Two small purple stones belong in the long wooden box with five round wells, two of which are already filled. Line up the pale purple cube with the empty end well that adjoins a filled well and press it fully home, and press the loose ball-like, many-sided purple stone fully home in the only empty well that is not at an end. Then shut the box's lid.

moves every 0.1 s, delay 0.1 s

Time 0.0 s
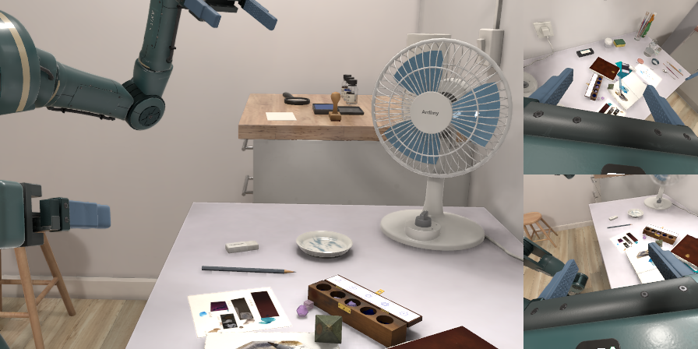C516 R455547376526536590596481480110e372556326 L501504482560545434428495431110e443545543

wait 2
L500500500e505504495
Le508506491
L501501500500500500460e508507490
L504508498500496502460e504506494
L508517494500492504460
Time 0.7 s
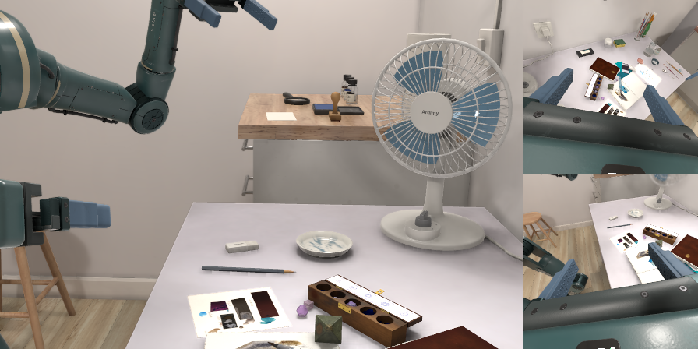C516 R455546376526536590596481480110e371556326 L501504482560545434428495431106e446547540

L512526489501488505460
L515532487501486507460
L516536486501484508460
L516536486501484508464
L515536486501484507500
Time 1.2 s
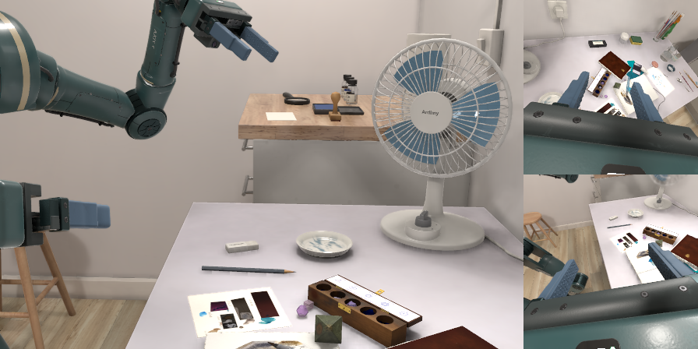C516 R455547376526536590596481480110e372556326 L507518476568553449446489416061e445549540

L515536486501484507500
L514537485501484508500
L512535486500484508500e510479500
L511536487500483508500e517492488
L511537487501484508500e521510477
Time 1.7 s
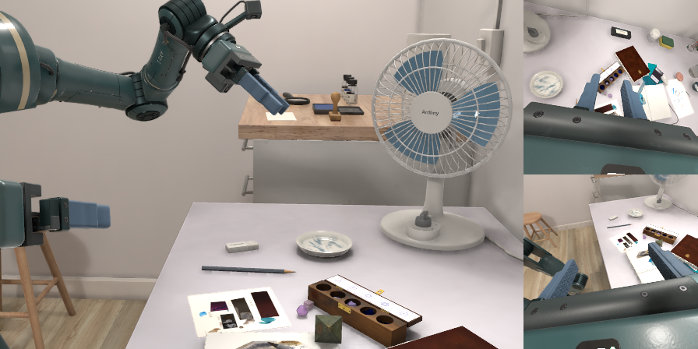C516 R455546376526536590596481480110e372556326 L515538468571564472475485404034e447541542

L510538485501484508500
L508539483501484508500
L506538483501484508500
L505538483501484508500e515516468
L504539483501484508500e514507473
